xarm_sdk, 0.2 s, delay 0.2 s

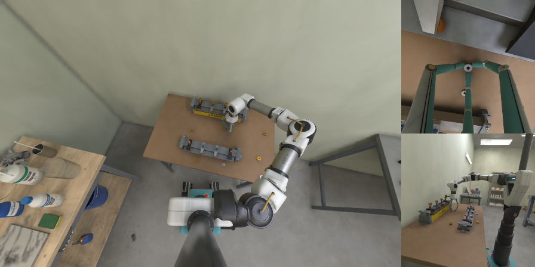R 569 -204 12, 0 0 -100, -48 -88 0, 22, tips 0 -17 199, 16 9 199, -15 9 199. Base. Camera 60 -7 1024, 41 1 -91, 2 -100 0
arm.set_servo_cartesian([568.9, -204.5, 11.6, 180.0, -0.1, -28.7])
arm.set_gripper_position(108)
arm.move_thumb(0.0, -16.5, 199.5)
arm.move_index(15.7, 9.1, 199.3)
arm.move_middle(-15.4, 9.2, 199.2)
base.move(0.0, 0.0, 0.0)

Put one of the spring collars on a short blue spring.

arm.set_servo_cartesian([567.1, -203.2, 19.8, 179.9, 0.0, -28.7])
arm.set_gripper_position(10)
arm.move_thumb(0.0, -6.1, 196.0)
arm.move_index(3.4, 1.6, 194.8)
arm.move_middle(-2.8, 1.6, 194.8)
base.move(0.0, 0.1, 0.0)
